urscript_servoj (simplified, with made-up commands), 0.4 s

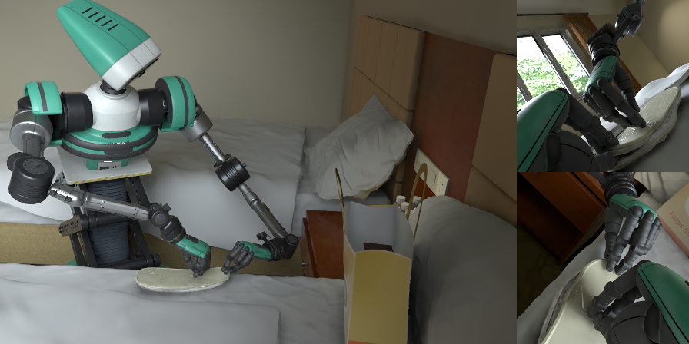R joints 94 17 -104 90 -117 34 -166, 504 122 28, 0 2 -100, 35 94 2, 0, tips 17 48 120, 25 52 125, 5 42 120, -10 43 56, -22 42 51. L joints 44 33 -23 49 133 -93 -114, 529 205 32, 7 -82 -57, -5 57 -82, 0, tips 15 -34 124, 24 -46 124, 6 -47 125, -10 -43 56, -22 -42 51. Torso joints 68. Camera 1709 -419 819, -81 49 -34, 50 86 5
right: servoj([1.6440, 0.2997, -1.8106, 1.5675, -2.0470, 0.5923, -2.9031])
right: rq_move(255)
right: set_thumb([0.017, 0.048, 0.120])
right: set_index([0.025, 0.052, 0.125])
right: set_middle([0.005, 0.042, 0.120])
right: set_ring([-0.010, 0.043, 0.056])
right: set_little([-0.022, 0.042, 0.051])
left: servoj([0.7758, 0.5740, -0.3947, 0.8560, 2.3207, -1.6178, -1.9826])
left: rq_move(255)
left: set_thumb([0.015, -0.034, 0.124])
left: set_index([0.024, -0.046, 0.124])
left: set_middle([0.006, -0.047, 0.125])
left: set_ring([-0.010, -0.043, 0.056])
left: set_little([-0.022, -0.042, 0.051])
set_torso([0.068])

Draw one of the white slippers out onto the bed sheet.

right: servoj([1.6438, 0.2997, -1.8138, 1.5678, -2.0482, 0.5972, -2.9027])
right: set_thumb([0.018, 0.064, 0.113])
right: set_index([0.020, 0.038, 0.119])
right: set_middle([0.005, 0.038, 0.118])
right: set_ring([-0.011, 0.042, 0.056])
right: set_little([-0.021, 0.041, 0.051])
left: servoj([0.8151, 0.5708, -0.3964, 0.7893, 2.3121, -1.6563, -1.9957])
left: set_thumb([0.018, -0.062, 0.112])
left: set_index([0.019, -0.033, 0.118])
left: set_middle([0.004, -0.034, 0.118])
left: set_ring([-0.010, -0.042, 0.056])
left: set_little([-0.021, -0.042, 0.051])
